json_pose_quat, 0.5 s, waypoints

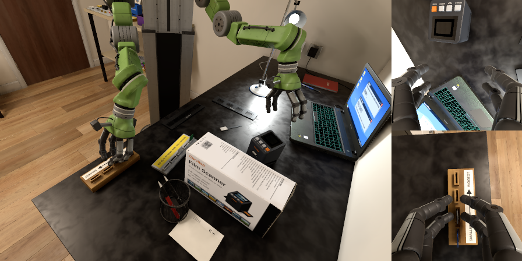R 617 -211 803, 31 -31 -90, -73 -69 -2, 13, tips 18 -15 147, 18 14 147, -18 14 147, -18 -14 147. L 523 400 894, 31 15 -94, -90 -29 -34, 100, tips 18 58 146, 18 -58 147, -18 -58 147, -18 58 147. Base. Camera 1058 -51 1303, -73 17 -66, 15 99 8
{"right": {"position": [0.617, -0.211, 0.803], "rotation": [0.081, 0.894, -0.388, 0.209], "gripper": 0.013, "thumb": [0.018, -0.015, 0.147], "index": [0.018, 0.014, 0.147], "middle": [-0.018, 0.014, 0.147], "ring": [-0.018, -0.014, 0.147]}, "left": {"position": [0.523, 0.400, 0.894], "rotation": [0.152, -0.797, 0.578, -0.083], "gripper": 0.100, "thumb": [0.018, 0.058, 0.146], "index": [0.018, -0.058, 0.147], "middle": [-0.018, -0.058, 0.147], "ring": [-0.018, 0.058, 0.147]}, "base": [0.000, 0.000, 0.000]}

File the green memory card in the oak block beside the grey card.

{"right": {"position": [0.587, -0.139, 0.840], "rotation": [0.062, 0.899, -0.376, 0.215]}, "left": {"middle": [-0.018, -0.059, 0.146], "ring": [-0.018, 0.059, 0.147]}}
